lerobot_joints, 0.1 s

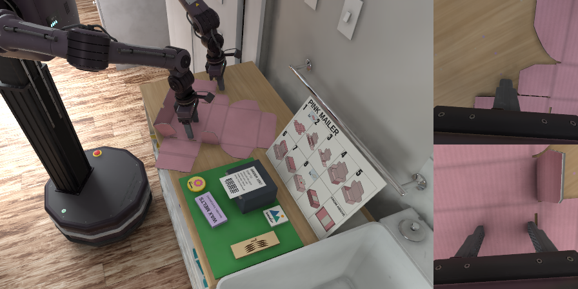R joints 90 8 -122 71 -56 3 -25, 554 -46 16, 14 0 -99, 1 -100 0, 73. L joints 91 23 -126 67 -50 6 -40, 614 195 22, 18 0 -98, 1 -100 0, 0. Torso joints 751. Base. Camera 810 -889 885, -13 66 -74, 98 20 0
{"right_j1.pos": 89.6, "right_j2.pos": 8.0, "right_j3.pos": -122.3, "right_j4.pos": 70.8, "right_j5.pos": -55.7, "right_j6.pos": 2.5, "right_j7.pos": -24.7, "right_grip.pos": 67, "left_j1.pos": 91.4, "left_j2.pos": 23.0, "left_j3.pos": -126.4, "left_j4.pos": 67.3, "left_j5.pos": -49.9, "left_j6.pos": 6.3, "left_j7.pos": -40.3, "left_grip.pos": 0, "t1.pos": 751.2, "forward.pos": 0.0, "left.pos": 0.0, "turn_left.pos": 0.0}

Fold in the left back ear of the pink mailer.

{"right_j1.pos": 88.6, "right_j2.pos": 7.6, "right_j3.pos": -122.7, "right_j4.pos": 69.9, "right_j5.pos": -54.8, "right_j6.pos": 2.2, "right_j7.pos": -25.0, "right_grip.pos": 67, "left_j1.pos": 91.3, "left_j2.pos": 22.6, "left_j3.pos": -126.3, "left_j4.pos": 66.5, "left_j5.pos": -50.0, "left_j6.pos": 6.8, "left_j7.pos": -40.5, "left_grip.pos": 0, "t1.pos": 750.4, "forward.pos": 0.0, "left.pos": 0.0, "turn_left.pos": 0.0}
